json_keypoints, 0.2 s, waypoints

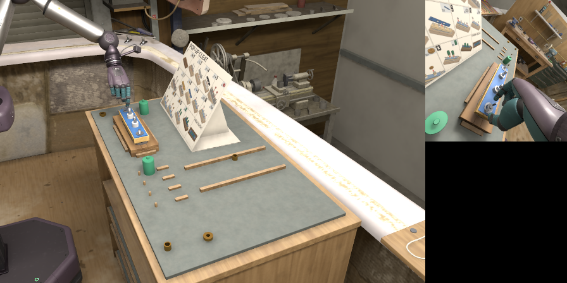R 559 -146 114, 0 0 -100, 0 -100 0, 17, tips 13 24 124, 16 69 126, 7 43 71, -10 40 62, -22 39 56. Base. Camera 276 -1570 792, 36 78 -52, 91 -42 0
{"arm": {"points": [559.2, -146.6, 233.5, 559.0, -127.6, 113.6, 558.9, -164.7, 113.5], "thumb": [13.4, 24.1, 124.3], "index": [15.6, 69.4, 125.6], "middle": [6.7, 43.3, 71.4], "ring": [-9.9, 40.1, 61.7], "little": [-21.6, 38.8, 55.6]}, "base": [0.0, 0.0, 0.000]}

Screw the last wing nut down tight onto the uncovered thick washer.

{"arm": {"points": [552.6, -88.5, 243.5, 552.5, -69.9, 123.6, 552.4, -106.5, 123.5], "thumb": [14.2, 24.2, 124.3], "index": [15.5, 69.0, 125.6], "middle": [6.2, 43.6, 72.7], "ring": [-9.9, 40.1, 63.5], "little": [-21.4, 38.8, 56.9]}, "base": [-0.6, 0.6, 0.000]}
